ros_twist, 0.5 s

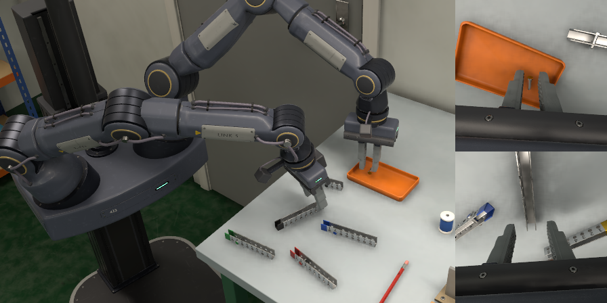R 528 267 42, 3 25 -97, -99 12 0, 40. L 528 431 41, 3 -7 -100, -87 -50 1, 18. Camera 1279 -368 945, -69 40 -61, 57 81 -12

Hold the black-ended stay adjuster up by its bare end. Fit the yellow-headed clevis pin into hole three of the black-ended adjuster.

right_twist: {linear: {x: 0.001, y: 0.011, z: -0.046}, angular: {x: 0.00, y: 0.00, z: 0.00}}
right_gripper: {position: 0.026}
left_twist: {linear: {x: 0.001, y: 0.000, z: -0.039}, angular: {x: 0.00, y: 0.00, z: 0.00}}
left_gripper: {position: 0.018}
